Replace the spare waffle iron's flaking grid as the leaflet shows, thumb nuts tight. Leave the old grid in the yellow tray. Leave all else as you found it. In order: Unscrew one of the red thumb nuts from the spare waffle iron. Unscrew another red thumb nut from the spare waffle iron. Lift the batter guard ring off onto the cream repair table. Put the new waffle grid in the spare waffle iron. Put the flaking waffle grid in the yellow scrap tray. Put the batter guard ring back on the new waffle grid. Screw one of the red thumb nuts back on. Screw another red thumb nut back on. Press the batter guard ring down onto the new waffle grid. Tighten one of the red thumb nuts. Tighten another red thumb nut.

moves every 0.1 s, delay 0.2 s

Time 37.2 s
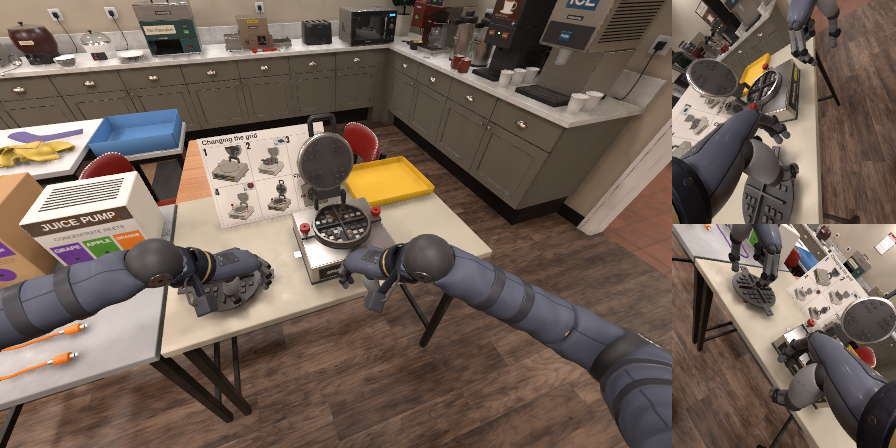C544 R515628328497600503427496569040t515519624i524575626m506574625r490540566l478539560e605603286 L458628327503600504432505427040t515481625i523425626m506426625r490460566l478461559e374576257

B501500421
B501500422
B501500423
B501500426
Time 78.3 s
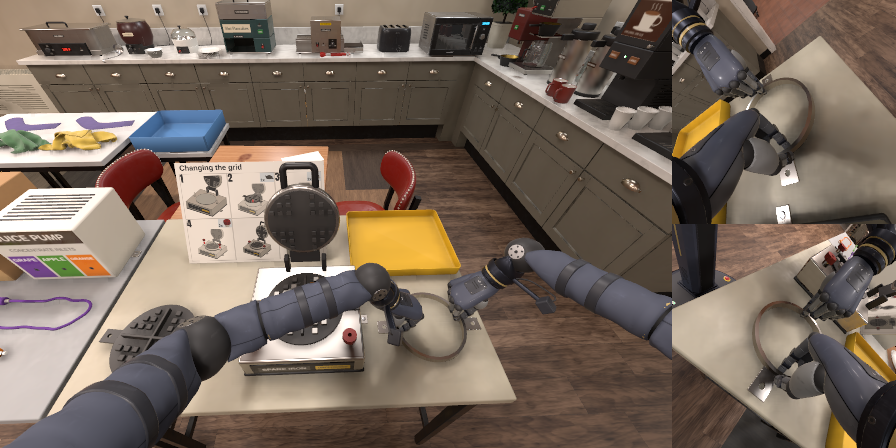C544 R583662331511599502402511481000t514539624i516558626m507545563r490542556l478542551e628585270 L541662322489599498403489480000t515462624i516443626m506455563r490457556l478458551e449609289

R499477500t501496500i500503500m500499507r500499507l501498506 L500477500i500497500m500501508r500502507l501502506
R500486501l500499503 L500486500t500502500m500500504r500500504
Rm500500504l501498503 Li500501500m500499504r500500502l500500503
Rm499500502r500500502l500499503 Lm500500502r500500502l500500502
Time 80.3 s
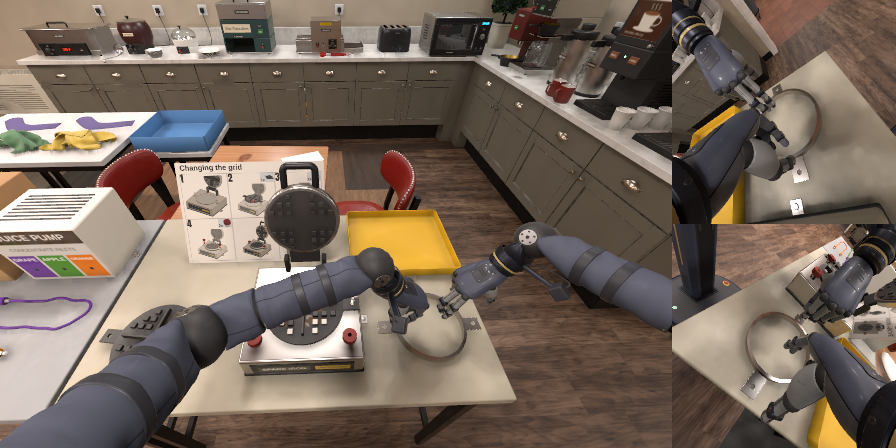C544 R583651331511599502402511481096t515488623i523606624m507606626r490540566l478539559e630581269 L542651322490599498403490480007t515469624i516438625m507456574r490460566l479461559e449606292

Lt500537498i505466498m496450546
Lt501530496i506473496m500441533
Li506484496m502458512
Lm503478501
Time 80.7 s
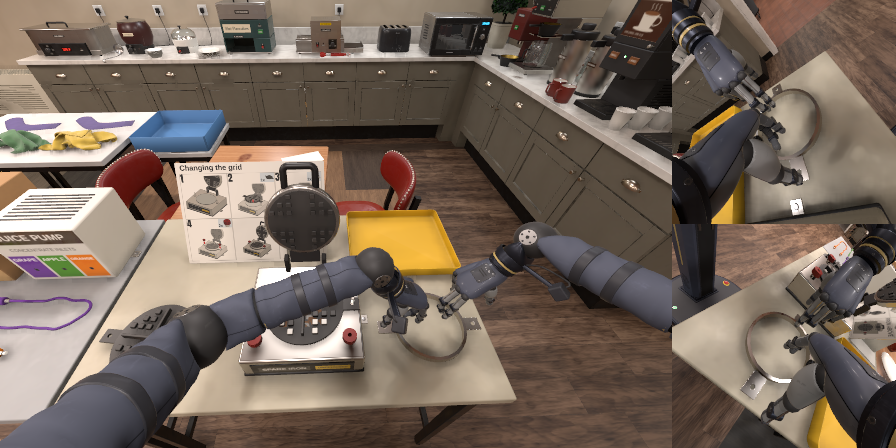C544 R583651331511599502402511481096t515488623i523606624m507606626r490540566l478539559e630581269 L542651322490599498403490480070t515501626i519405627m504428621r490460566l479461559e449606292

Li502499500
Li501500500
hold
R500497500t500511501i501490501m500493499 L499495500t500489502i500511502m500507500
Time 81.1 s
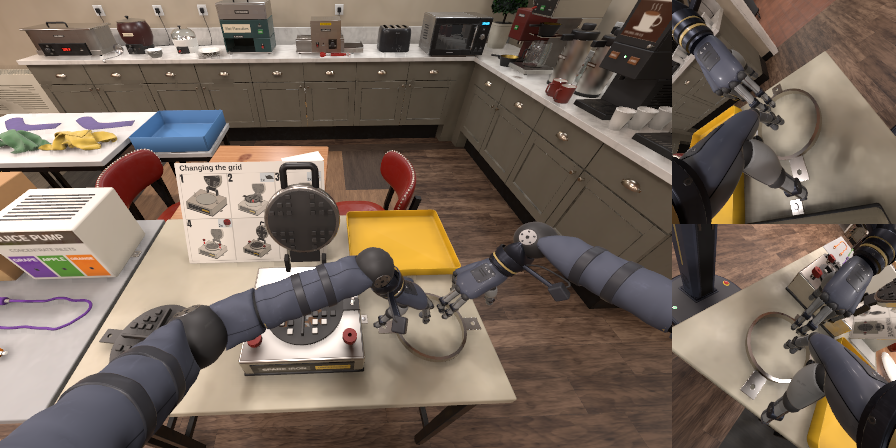C544 R583651331511599502402511481096t515488623i523606624m507606626r490540566l478539559e630581269 L542651322490599498403490480096t515512623i523394624m506394625r490460566l479461559e449606292

R498489500t500516501i501485501m500488499 L497482500i500511501m500512500
R496480500i500486501m500489500 L491467500t500485501i500508499m500512500
R495471500t500512500i500488500m500487500 L480454499t500490500m500512500e481483512
R489464500500501500500t500513500i500488500m500487500 L466454498500498500500t500491500i500505499m500512500e468484509
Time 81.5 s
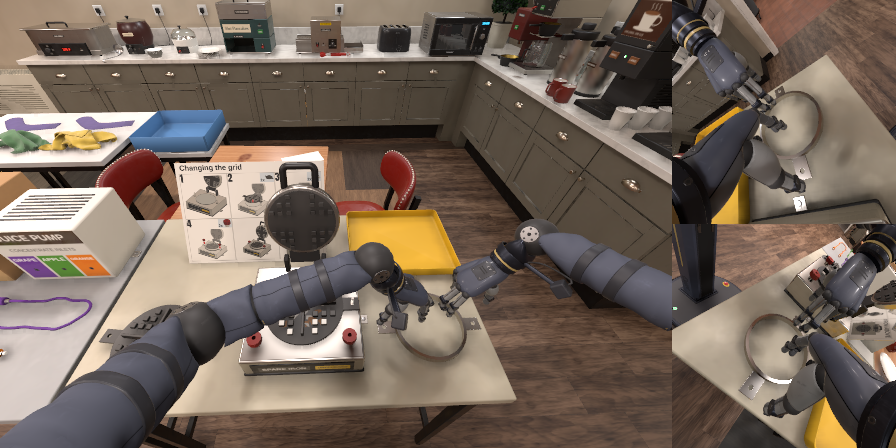C544 R582648331510599502402511480080t515500624i524594625m507597625r490540566l478539559e630580269 L540646322490599498403490480083t515502625i523407627m506402625r490460566l479461559e448605293

R478462499500503501500t500515500i500489500m500488500 L447470498500495499500t499490500i500511500m500512500e451493498
R467468499500506501500t500513500i500488500m500488500 L433487498500493499500t499490500i500512500m500512500
R457480500500511501500t500510500i500488500m500488500 L427496497499493499500t500492500i500511500m500512500
R451492500500514502500t500507500i500495500m500488500 L427499497500493499500t500492500i500512500m500512500
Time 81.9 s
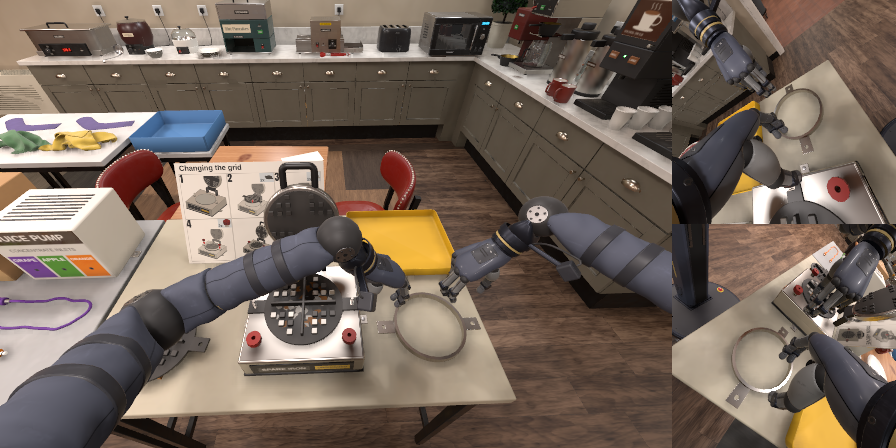C544 R575633331510600502402510484051t515516624i524580625m506583625r490540566l478539559e631576269 L522630321491600499404491475059t515490625i523416626m506417626r490460566l479461559e433599295

R450498499501515502500t500502500i500495500m500495500e491506513 L428501496500493499500t500492500i500510500m500505500
R450499499501515502500t500499500i500499500e490505515 L428501496500493499500t500492500i500506500m500504500
R450499499501514502500t501504499i500495499m500499499e486510517 L427501496500494499500t500496500i500503500
R450500499501514502500t500501500i500499500m500498500 L427501497500494499500t500498499i500502499m500503499
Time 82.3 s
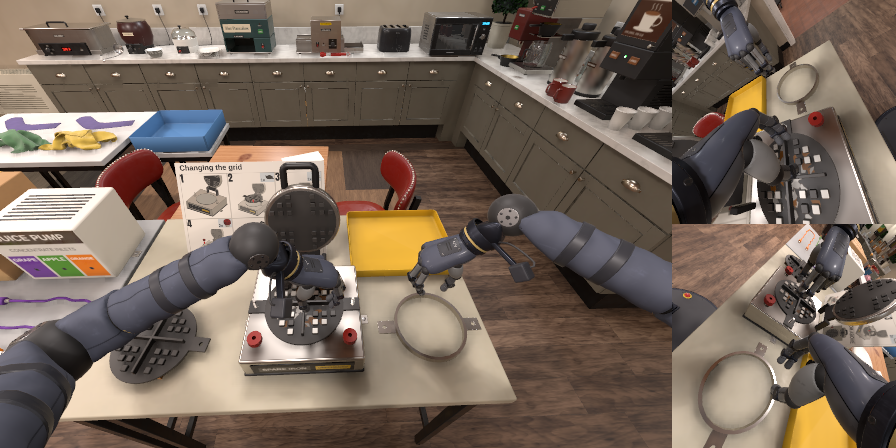C544 R554629330508600500400508505033t515523624i524571626m506571625r490540566l478539559e628578274 L490629320494600499407493464036t515480625i523429626m506429626r490460566l479461559e405599282

R450500499500514502500t500506499i500497499m500497499 L427501497500493499500t500498500i500501500m500501500
R450500499500514502500t500499500i500501500m500500501 L428500497500493499500t500499500
R450500499501515502500m500500501 L429500497500493499500t500499500
R450499499501515502500m500500501 L429500497500493499500
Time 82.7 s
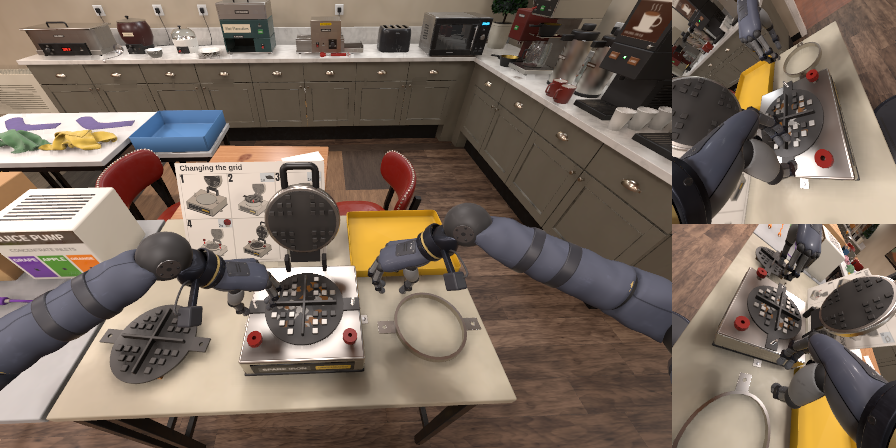C544 R531629330506600499404506526027t515526624i524568625m506569625r490540566l478539559e621583283 L458629318496600499411496455031t515476625i523431625m506431625r490460566l479461559e381591261

R450500499501514502500 L428500497500493499500
R450501499501514502500 L429504497500493499500
R451503499501515502500 L431512498500493499500
R453505499501514501500 L435522498500493499500
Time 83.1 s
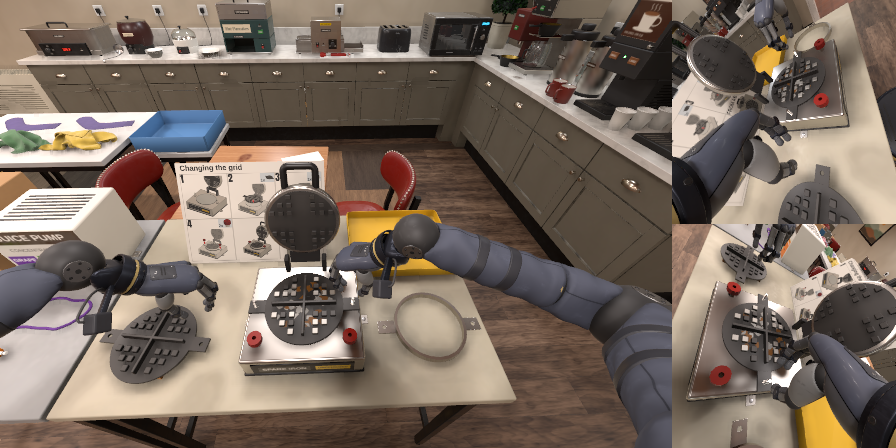C544 R509629330503600499412503547030t515524624i524569625m506569626r490540566l478539559e606591293 L426629317498600499416498446030t515476625i523431626m506431626r490460566l479461559e368575240

R459508499500512501500e461513512 L445534498501493499500
R468509499500510501500 L459540498501495500500
R478508500501507501500 L477535498500497500500
R487506499501504501500 L491525499
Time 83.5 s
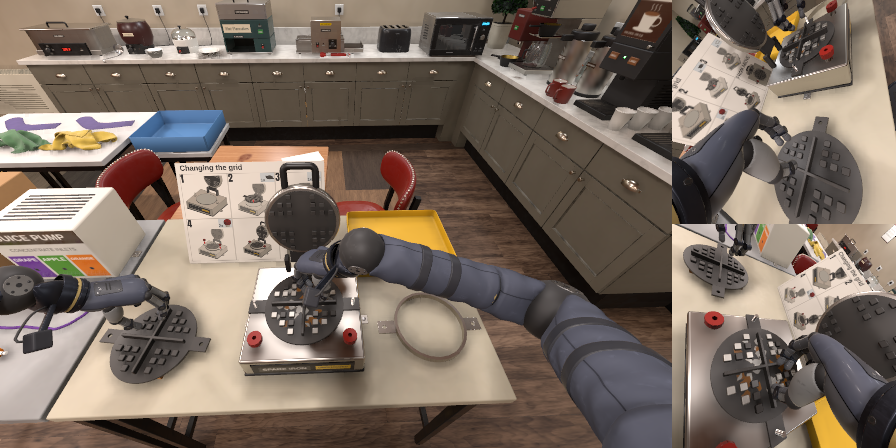C544 R489632329501600499423501563030t515524624i524569625m506569626r490540566l478539559e588598299 L400641315500600500422500437030t515476625i523431626m506431626r490460566l479461559e366565230

R494503499 L498512499
L500504499
R500500500
hold
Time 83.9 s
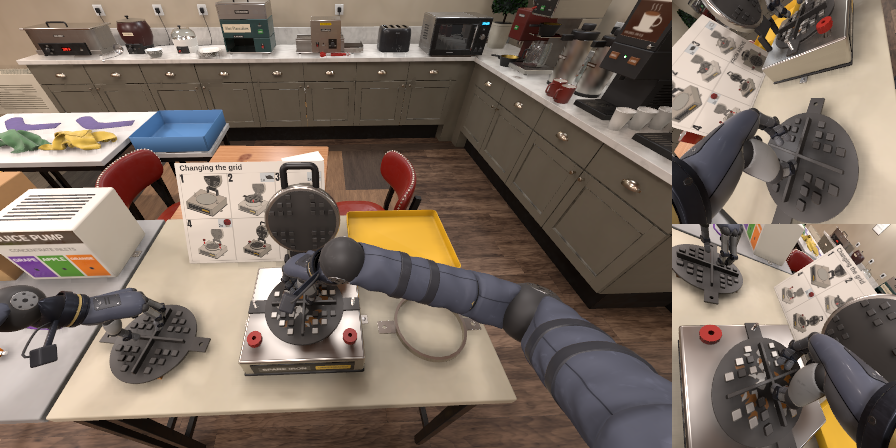C544 R484634329500600500426500567030t515524624i524569625m506569626r490540566l478539559e580601300 L395650315501600500423500436030t515476625i523431626m506431626r490460566l479461559e366570231

hold
R501508501500501500500 L501507500
R501516501 L502515499500500501500
R500517500 L501517499
R500514500t500503501i500497501m500495500 L500514499t500495500i500505500m500505500
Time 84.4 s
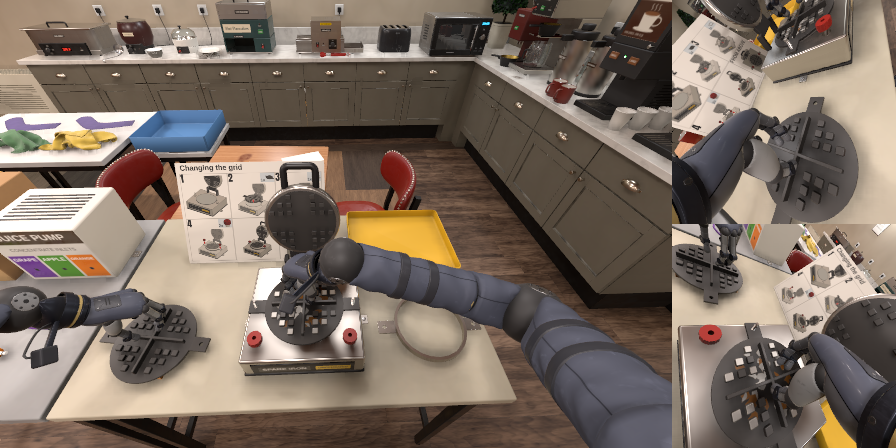C544 R484635329500600500426500568030t515524624i524569625m506569626r490540566l478539559e580602300 L395652315500600500423500436030t515476625i523431626m506431626r490460566l479461559e366570231

R500509500t500504501i500496501m500494500 L500509499t500494500i500506500e501503503
R500505499t500504500i500495500m500494500 L500505500i500506500m500506500e500499502
Rt500506500i500493500m500494500 L500502500t500495500i500500499m500500499
R500501500t500506499i500498499m500500499 Lt500495500
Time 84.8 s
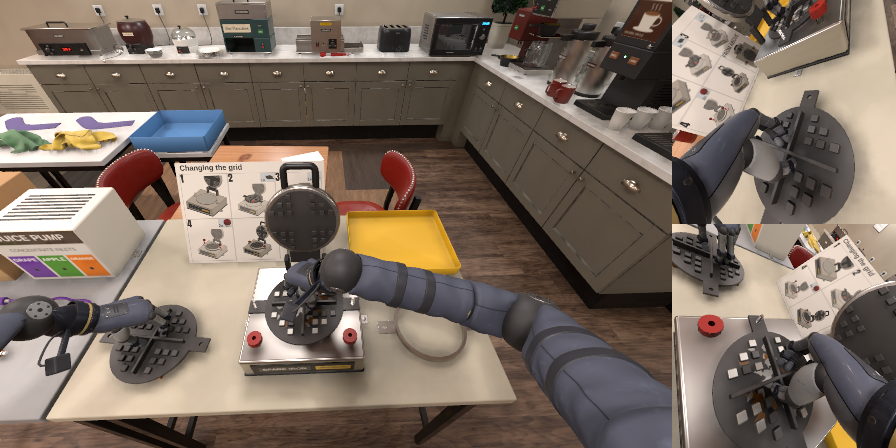C544 R484642329500600500427500568026t515526625i524567626m506566626r490540566l478539559e581604298 L396658315500600500423499436024t515472625i523434626m506433626r490460566l479461559e367574232

Rt500502500 Lt501492497i500506498m500505498r500500499
Rt501509497i499494498m499494497r500500499 Lt501484494i499512497m499511496r500500497l500500498
Rt502517494i498489497m499489496r500500497l501501498 Lt502477491i498517496m499516495
Rt502517494 Lt502481493i498513497m499512496r500500497l501500497
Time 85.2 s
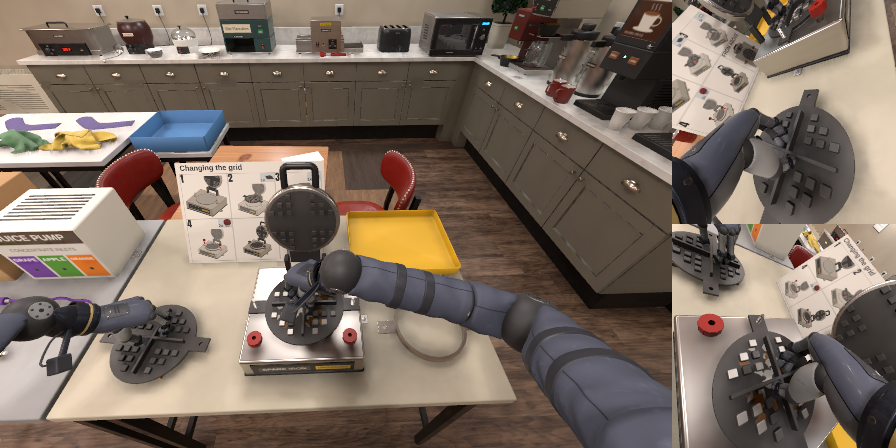C544 R484642329500600500427500568020t515529625i524565626m507564625r490540566l478539559e580604298 L396658315499600500423499436020t515468625i523434625m507433625r490460566l479461559e367573233

Rr500500497l501501497 Lt501484495i499509498m499508497r500500497
Rt502518495m499490497r500500497 Lt502481494i499509497m499509497l501499498
R500498499t502520493i499490497m499489496l500500498 L499499499t502479492i499511496m499510496r500500497l500500498
R500493499t503523492i499489497m499488496r500500497l500500498 L499495499t502477491m500511495l500500498
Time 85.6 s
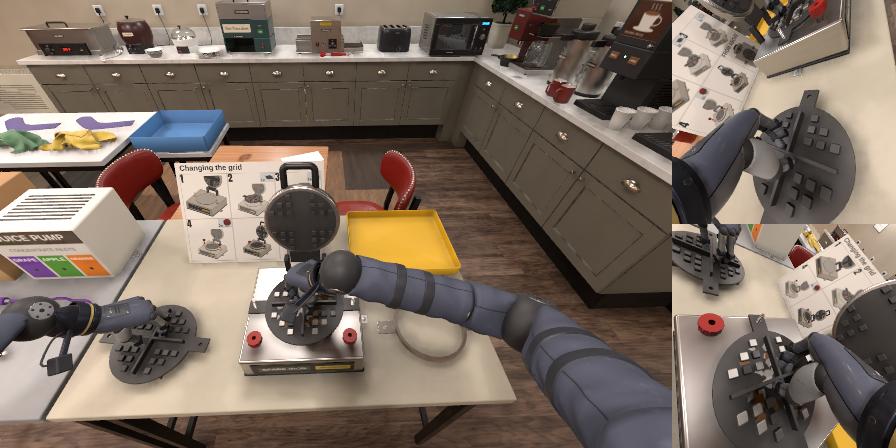C544 R484642329500600500427500568017t515531624i523562625m506562625r490540563l479540557e580604297 L396658315500600500423500436016t515468624i523438625m506437625r490460562l479461556e367573232

R500487500t503524491i499488496m499487495l500500498 L500488501r500499497l500500498
R500479500r500501497l500501498 L501479507t502477491i499512496r500499497l500499498
R501475499i499489496l500501498 L501471512501499500500l500499498
R501472499 L501458520501498500500
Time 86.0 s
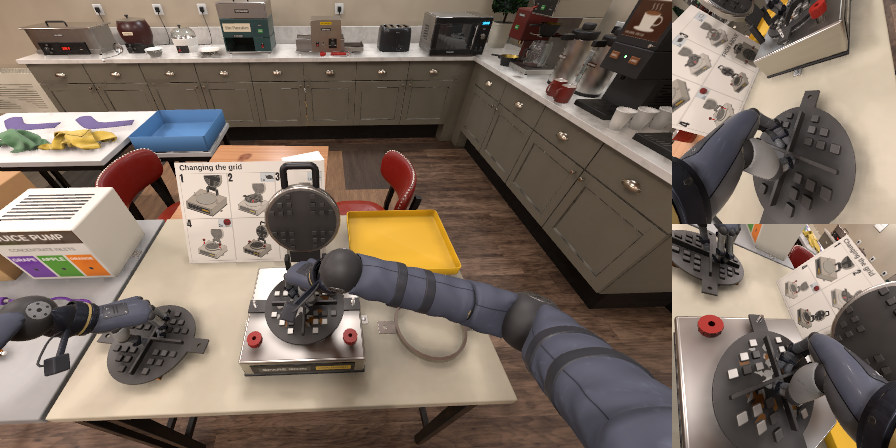C544 R484640329500600500427500568016t515531624i523562625m506562626r490540559l479540554e581604297 L396657314500600499423499436016t515468624i523438625m507437625r490460559l479460554e367572231

R502474499r499501498l500501498 L502450525500498500500r500499499l500499499
R513482499 L509449526500498500500
R527489499e526491497 L519454523500498500500
R544493499e541490489 L538469513500497500500m498511495r500499499
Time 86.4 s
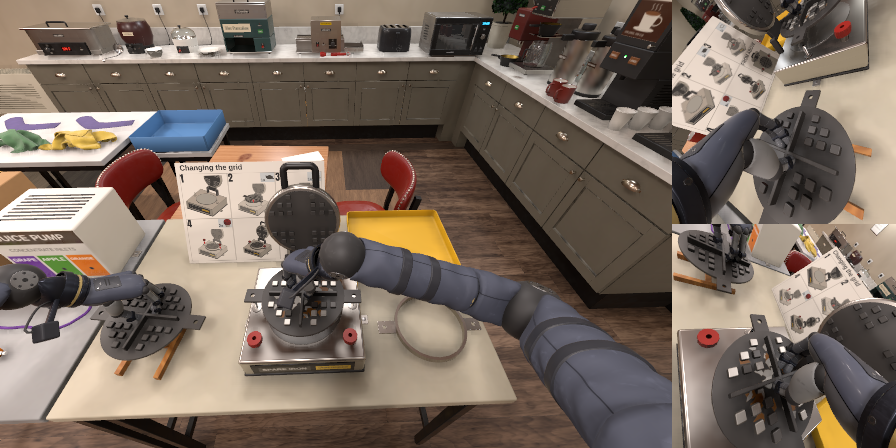C544 R484630329500600500427500568016t515531624i523562625m506561626r490541557l478541552e580600301 L396641323500600500425500434016t515468624i523438625m508437625r490459557l478459552e367570234

R557495500e550489481 L554485502500497500500
R563496500e556486474 L560494495500498500500
R563497500e555482469 L560496494501497500500
R562498501e552479465 L559497495501497500500
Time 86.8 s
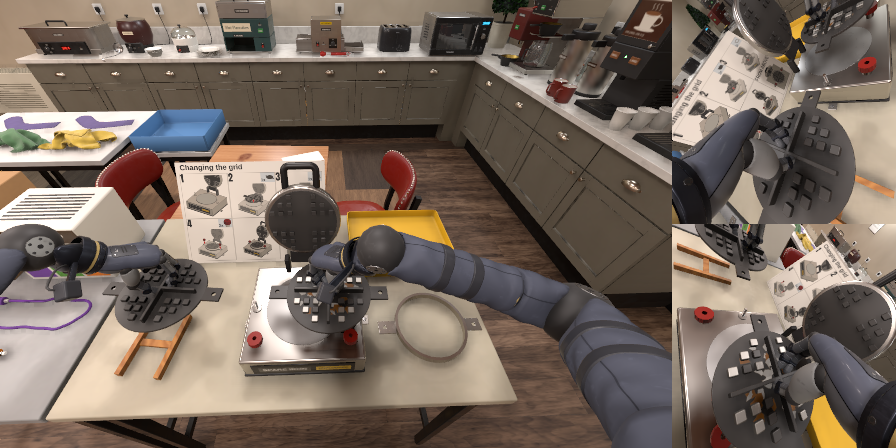C544 R502627329500600500427500568016t515531624i523562625m506561626r490542556l478542551e597596295 L411628329500600499427499431016t515468624i523438625m507437625r490458556l478458551e368573240

R562499502e547476463 L558497495500498500500
R562499506e541473464 L559497495500498499500
R560500513499501500500 L560497496500497499500
R551502527499506500500 L559497498
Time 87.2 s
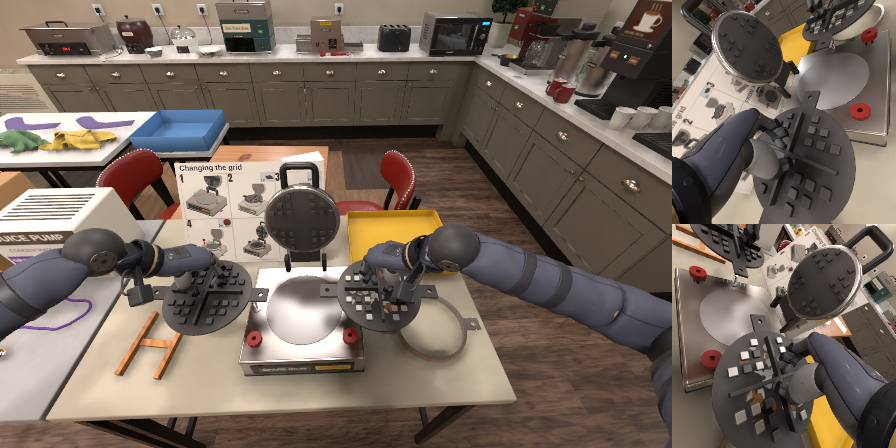C544 R529627330500600500427500568016t515531624i523562625m506561626r490542556l478542551e620587280 L437628328499600500430499429016t515468624i523438625m507437625r490458556l478458551e372580248

R540504541500511500500 L559497501
R525506553500513499500 L557498503
R512507559500515499500 L554498504
R503507561500516500500t501524491r500501500 L543500503
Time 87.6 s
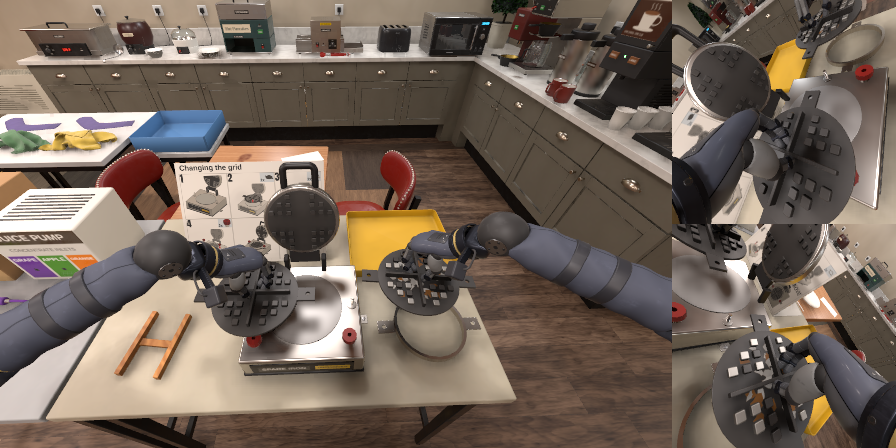C544 R552629342499600500433500574016t515531624i523562625m506561626r490542556l478542551e628580272 L463627328500600500432500427016t515468624i523438625m507437625r490458556l478458551e382591263

R500506561501515500500 L530502502
R498505561501515499500e464507536 L517504500
R498507559501515499500e460504536 L507505499
R498517553501514499500e459506530 L501506498
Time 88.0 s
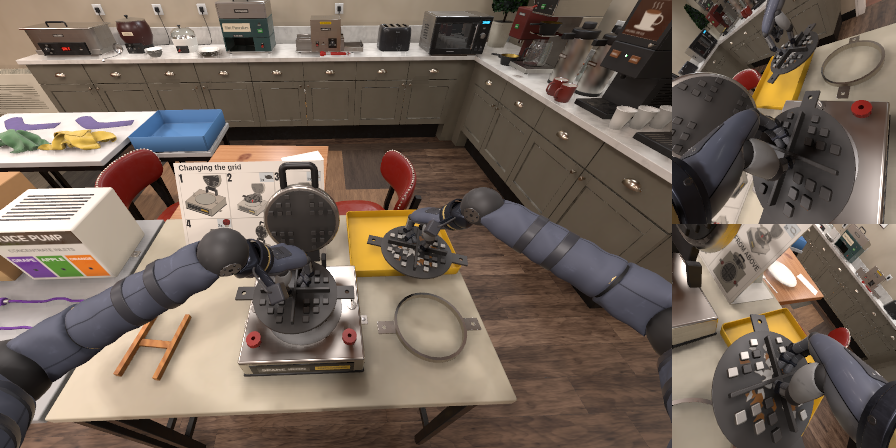C544 R555634369499600499451500587016t515531624i523562625m506561626r490542556l478542551e616586285 L482628329500600499432499427016t515468624i523438625m507437625r490458556l478458551e396599275

R498527542501511499500e461507524 L500505498
R499528524501506499500e472508514 L501502498
R499521509e485507504 L501499499
R499511501e494505500
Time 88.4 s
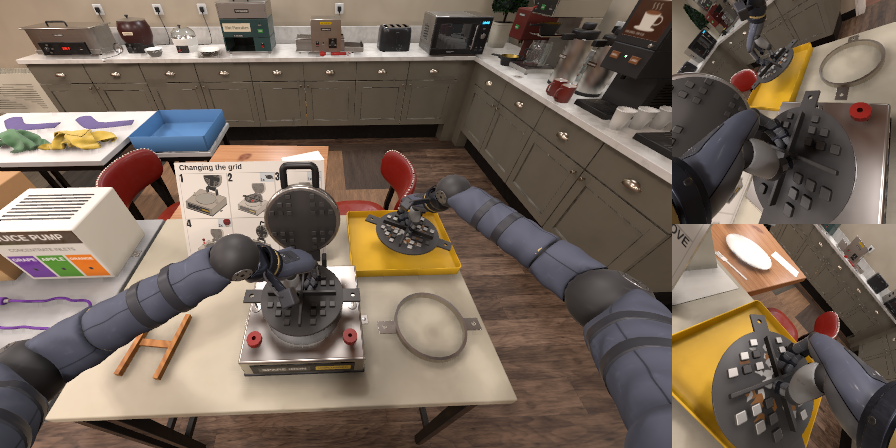C544 R556643392499600498470502595016t515531624i523562625m506561626r490543556l478542551e599589298 L485632329500600499432500427016t515468624i523438625m507437625r490458556l478458551e399600275

R498502499e498502500
R498498499
hold
hold
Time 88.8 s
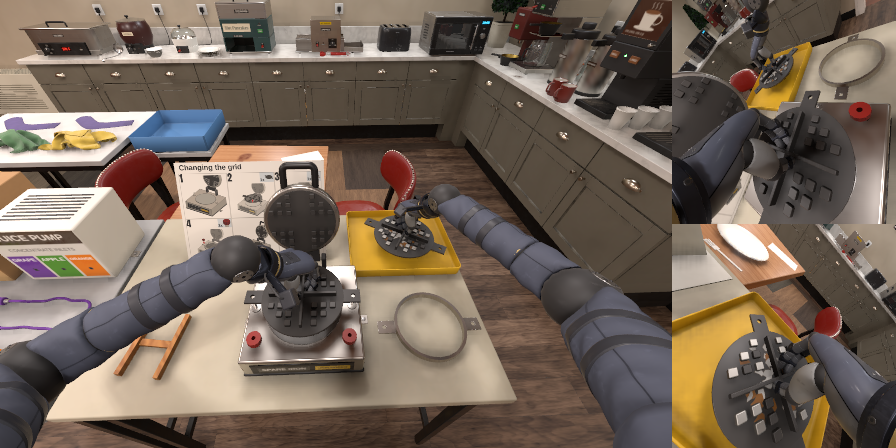C544 R555650395500600499471501596016t515531624i523562625m506561626r490543556l478542551e594591300 L485632329500600500432500427016t515468624i523438625m507437625r490458556l478458551e398601275

hold
hold
hold
R499496498 L499497498
L499496497
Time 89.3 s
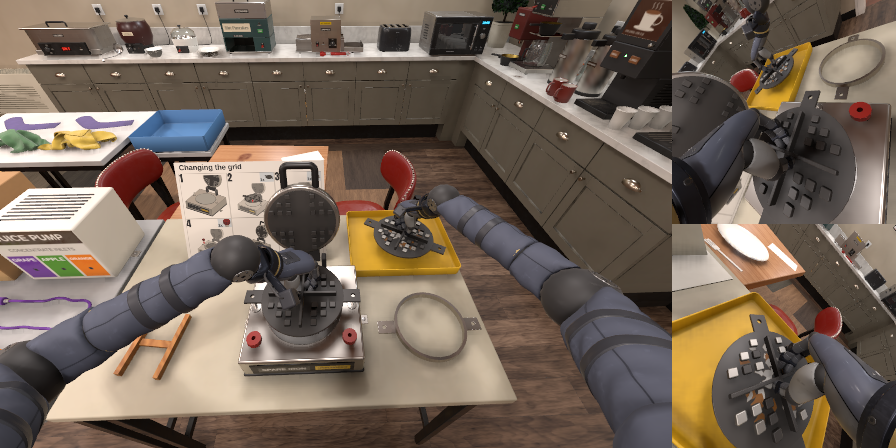C544 R555650395500600499471501596016t515531624i523562625m506561626r490543556l478542551e594591300 L485632329500600500432500427016t515468624i523438625m507437625r490458556l478458551e398601275

R500496498
hold
hold
hold
R498506500501499499500 L500497499501499500500
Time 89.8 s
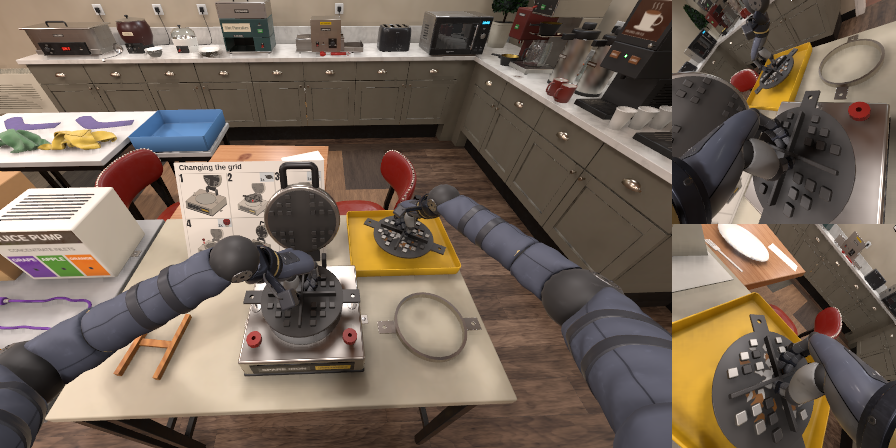C544 R555650395500600499471501596016t515531624i523562625m506561626r490543556l478542551e595591299 L485632329500600500432500427016t515468624i523438625m507437625r490458556l478458551e398601275

R497515501502498498500t500524491i500490497
R498518500 L500498499500499500500
R499515500 L500499499500499500500
R500512499 L500502498
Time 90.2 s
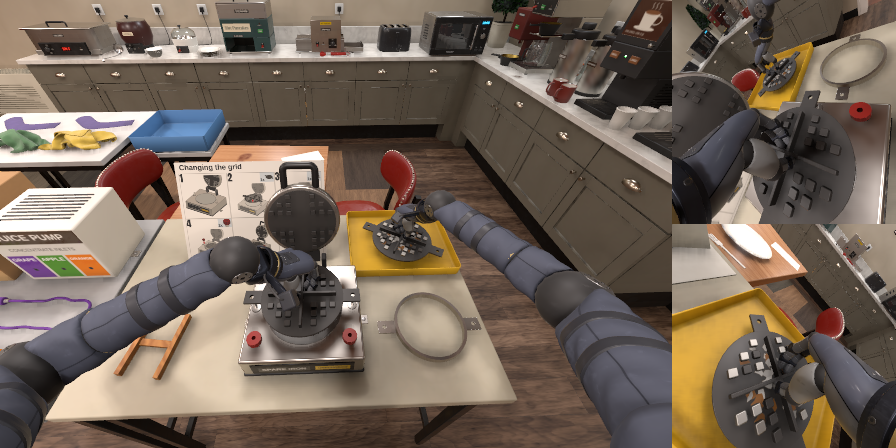C544 R554655396502600501470500595016t514531624i523562625m506561626r490543556l478542551e593593300 L485632329500600500433500426016t515468624i523438625m507437625r490458556l478458551e398601275

R500507499 L500505498
R499501499 L499506498
L499504499
R500498498500500499500 L500503499
